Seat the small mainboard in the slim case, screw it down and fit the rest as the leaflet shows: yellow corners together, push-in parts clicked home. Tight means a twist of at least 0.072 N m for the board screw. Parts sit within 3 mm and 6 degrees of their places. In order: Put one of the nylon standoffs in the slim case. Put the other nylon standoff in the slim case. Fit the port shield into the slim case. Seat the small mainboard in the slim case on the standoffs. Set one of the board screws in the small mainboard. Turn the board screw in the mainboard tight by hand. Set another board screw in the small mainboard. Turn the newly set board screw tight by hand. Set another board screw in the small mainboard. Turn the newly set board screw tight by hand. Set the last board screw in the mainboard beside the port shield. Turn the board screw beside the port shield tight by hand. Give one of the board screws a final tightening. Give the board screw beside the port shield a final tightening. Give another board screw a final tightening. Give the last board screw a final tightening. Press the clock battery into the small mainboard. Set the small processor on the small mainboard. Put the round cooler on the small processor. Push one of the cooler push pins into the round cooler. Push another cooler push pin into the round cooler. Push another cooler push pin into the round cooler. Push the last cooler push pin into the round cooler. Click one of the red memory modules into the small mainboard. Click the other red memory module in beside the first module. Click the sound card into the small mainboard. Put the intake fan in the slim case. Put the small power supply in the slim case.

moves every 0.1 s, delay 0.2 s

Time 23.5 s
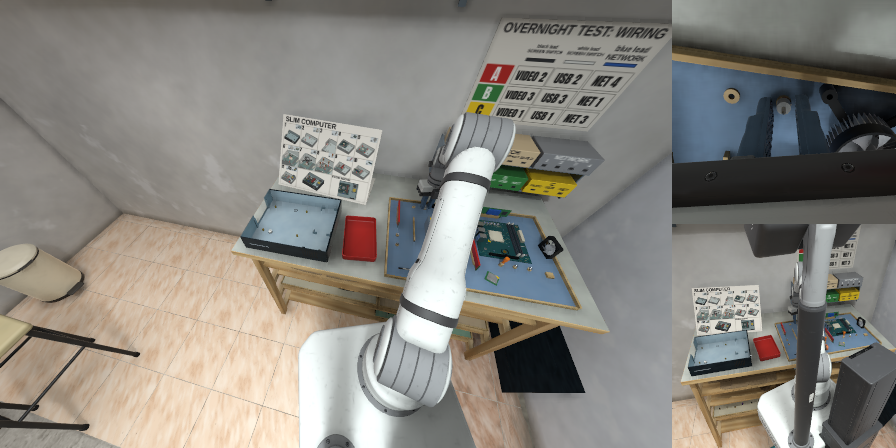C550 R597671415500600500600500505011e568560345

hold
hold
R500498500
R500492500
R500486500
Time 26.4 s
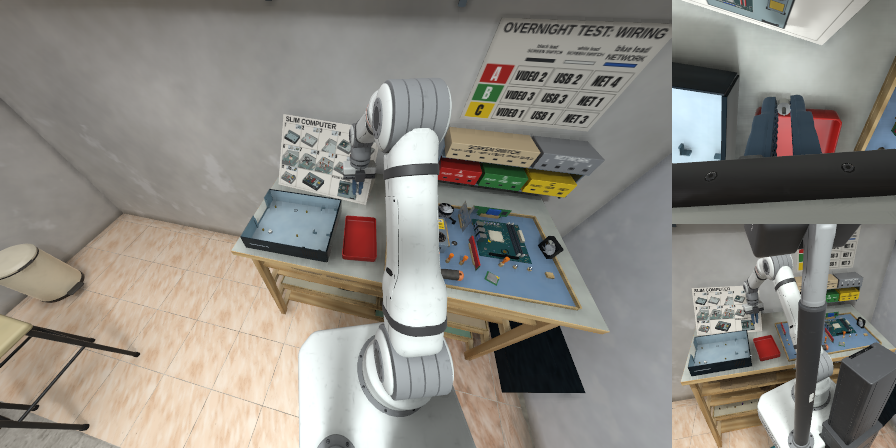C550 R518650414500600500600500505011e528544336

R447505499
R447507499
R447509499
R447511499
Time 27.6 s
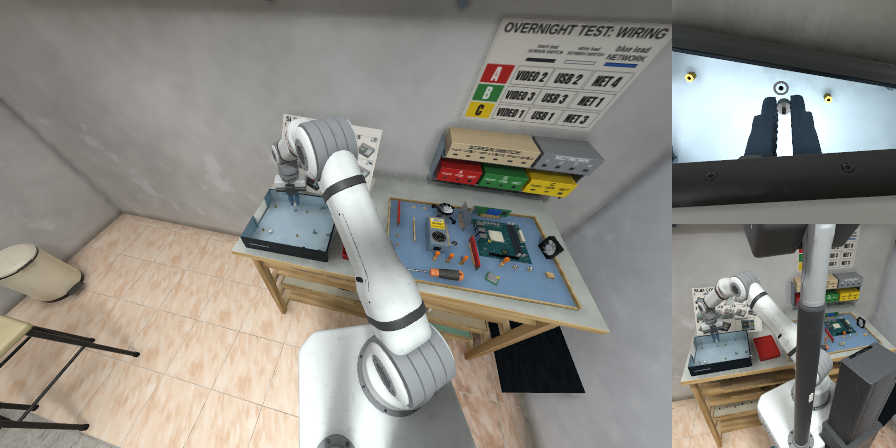C550 R462666413500600500600500505011e499561342

hold
hold
R500508501
R500512501
R500514501
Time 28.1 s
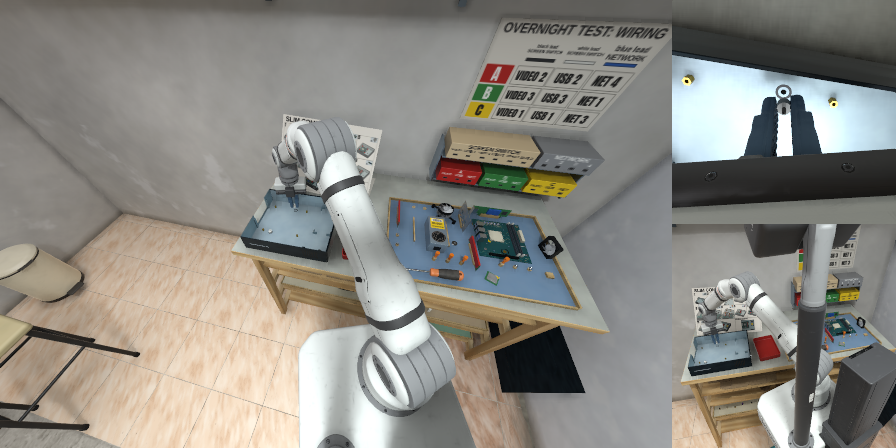C550 R461667413500600500600500505011e499562343

R500512500
R500509500
R500508500
R500508500
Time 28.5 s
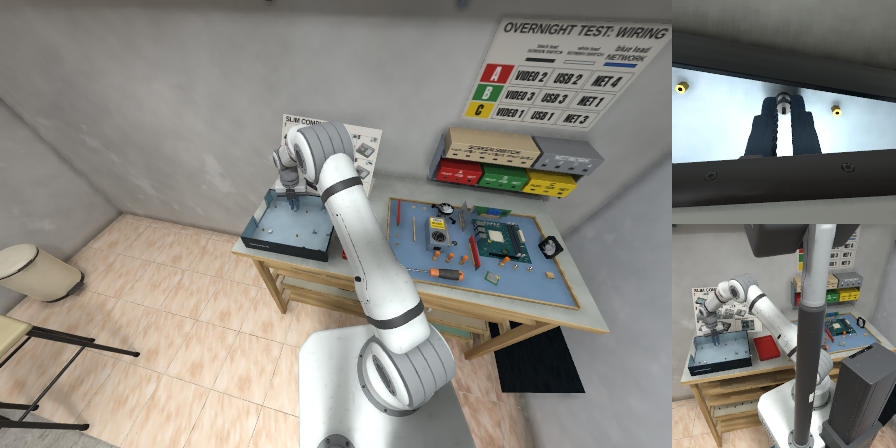C550 R461671413500600500600500505011e498564344

R500508500
R500507500
R500507500
R500508500
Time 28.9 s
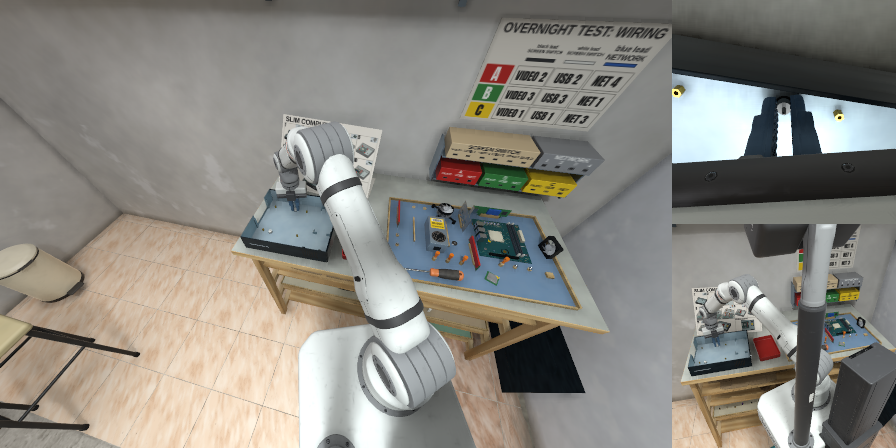C550 R461673413500600500600500505011e498565345

R500508500
hold
hold
R500506500
R500505500
R500504500
R500503500
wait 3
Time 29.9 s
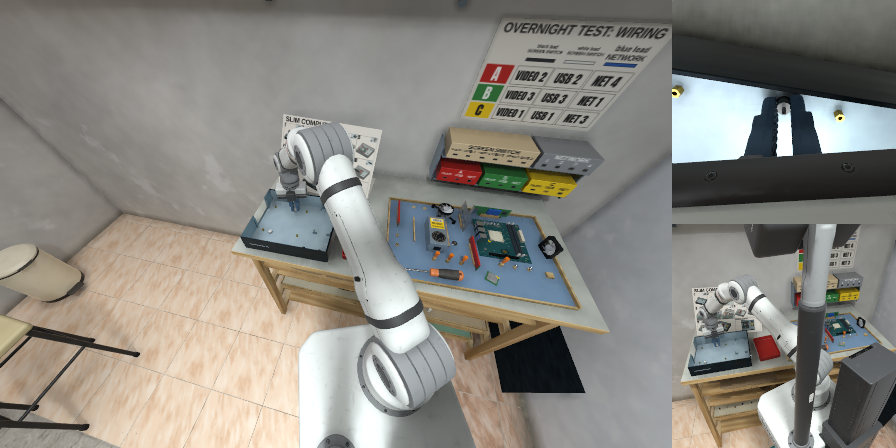C550 R461673413500600500600500505011e498565344

R500503500500500500514
R500503500500500500508
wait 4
R503493500
R509482499500500500503
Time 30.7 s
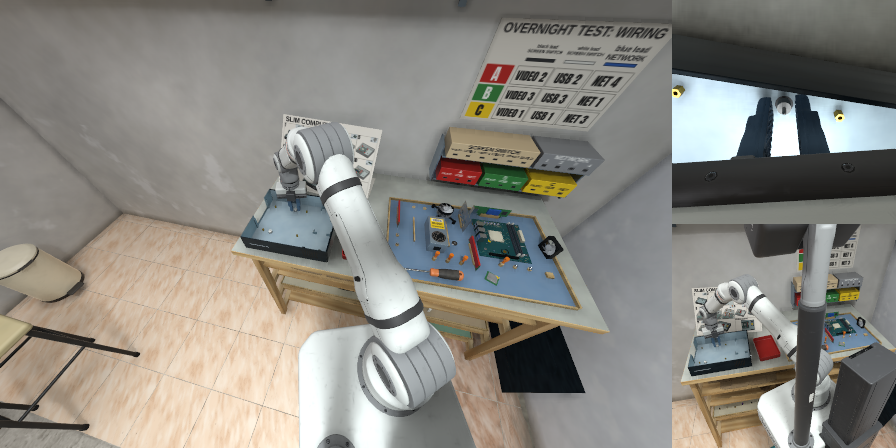C550 R461673413500600500600500505019e498564344

R521475497500501500500
R533474496
R544478495500502500500
R550483495
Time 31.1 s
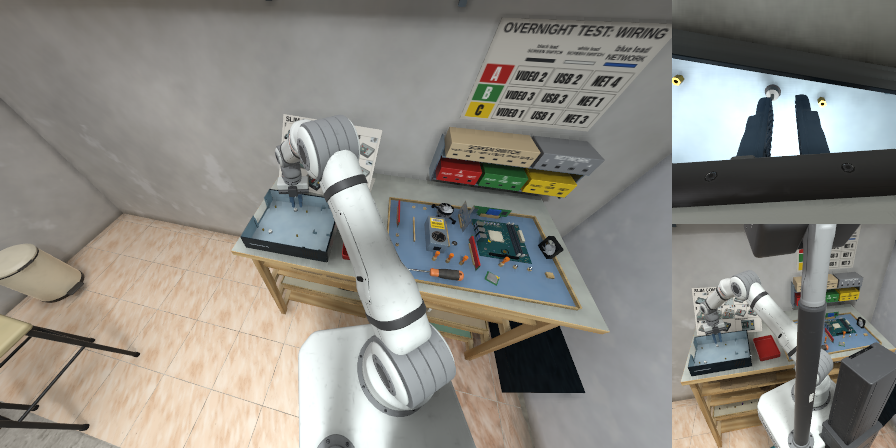C550 R468663413500600500600500504022e504556340

R553489494500502499500
R553493494500502499500
R554496494500502500500
R555497494500503500500
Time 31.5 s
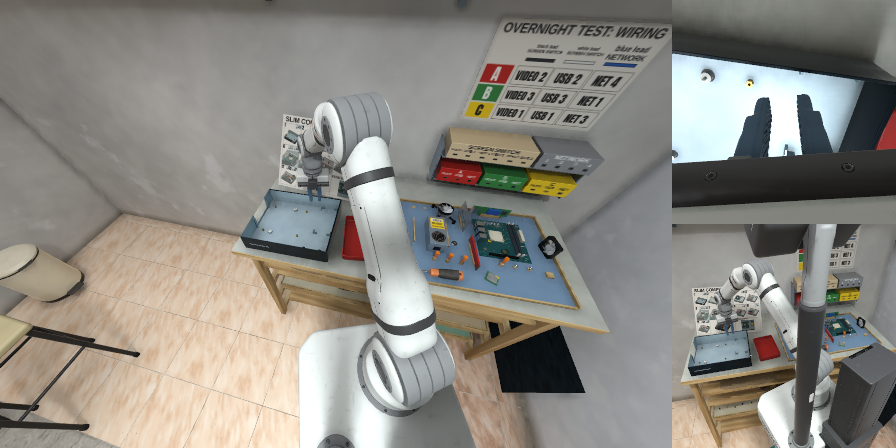C550 R489655410500600500600500501022e516546336

R555499494
R554500494500502499500
R554501494499503499500
R555500494499503500500
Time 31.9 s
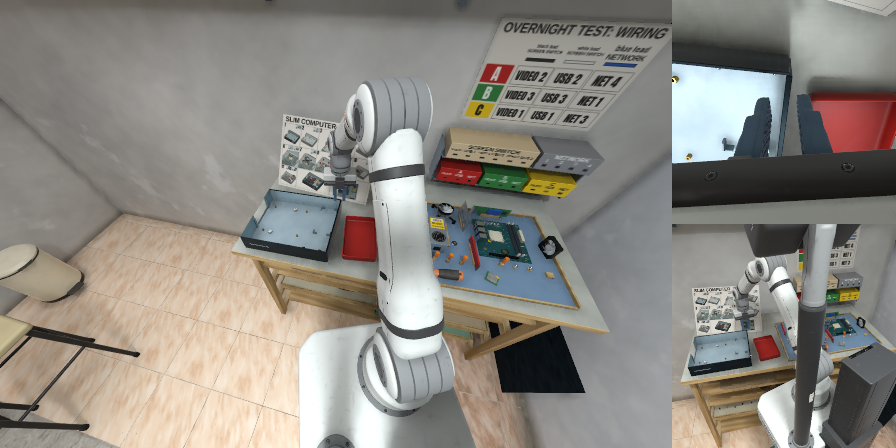C550 R513653408500600500600500498022e527541332

R555500494500503500500
R554500494500503499500
R554501494500503499500
R554501494500503500500
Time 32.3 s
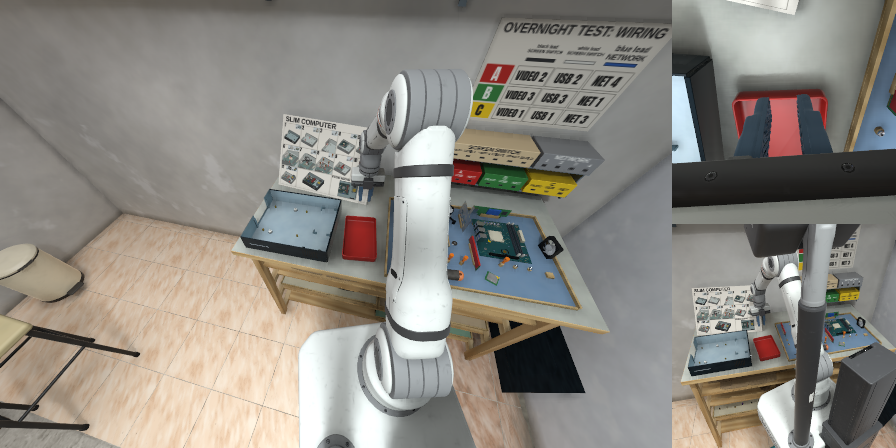C550 R539651405500600500600500493022e538539330

R555501494500503500500
R555500494500503499500
R555501494500502499500
R554501494500502500500
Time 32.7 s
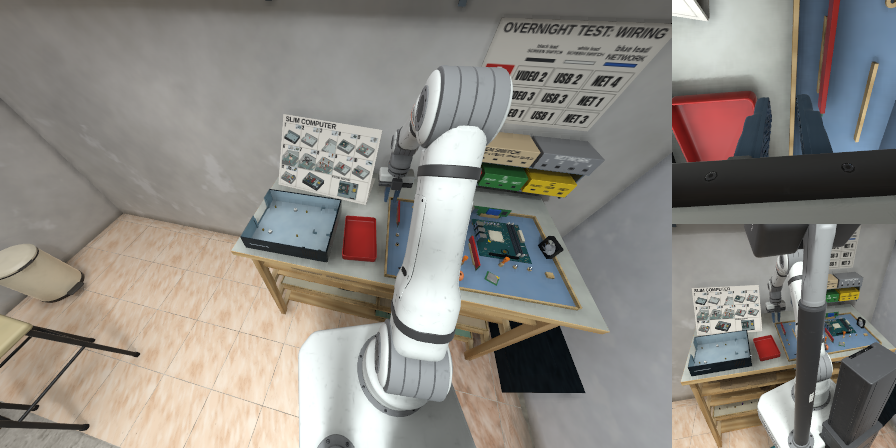C550 R563650403500600500599500489022e549538328

R554501494500503500500
R555501494
R555501495500502499500
R555501495500502499500
